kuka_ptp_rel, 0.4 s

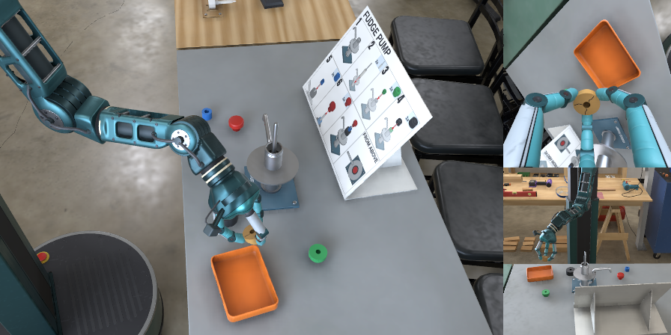R joints 40 16 84 -30 -46 -133, 456 -379 943, 27 -26 -93, -25 91 -33, 33, tips 0 -25 151, 21 12 151, -22 13 152. Torso joints 811. Base. Camera 232 -889 1817, 25 59 -77, 93 -37 2

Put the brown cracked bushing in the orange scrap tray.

PTP_REL {A1 4.91, A2 15.36, A3 -24.21, A4 5.36, A5 -7.94, A6 -6.49}
GRIP(18.3)
